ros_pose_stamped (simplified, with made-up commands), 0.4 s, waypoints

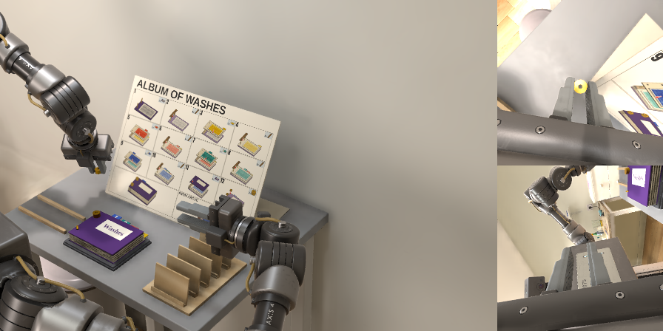R 443 -202 212, -28 96 0, 0 0 -100, 20. L 527 243 73, 35 27 -90, 64 -77 1, 17. Camera -325 -1206 1136, 57 61 -54, 72 -69 -2
right_pose: {position: {x: 0.4428, y: -0.2019, z: 0.2118}, orientation: {x: -0.699, y: -0.100, z: 0.098, w: 0.701}}
right_gripper: {position: 0.0200}
left_pose: {position: {x: 0.5272, y: 0.2433, z: 0.0726}, orientation: {x: -0.916, y: -0.332, z: -0.214, w: 0.070}}
left_gripper: {position: 0.0167}

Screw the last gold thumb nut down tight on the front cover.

right_pose: {position: {x: 0.4428, y: -0.2019, z: 0.2120}, orientation: {x: -0.699, y: -0.100, z: 0.097, w: 0.701}}
left_pose: {position: {x: 0.4523, y: 0.1684, z: 0.0724}, orientation: {x: -0.716, y: -0.661, z: -0.166, w: 0.149}}
left_gripper: {position: 0.0128}
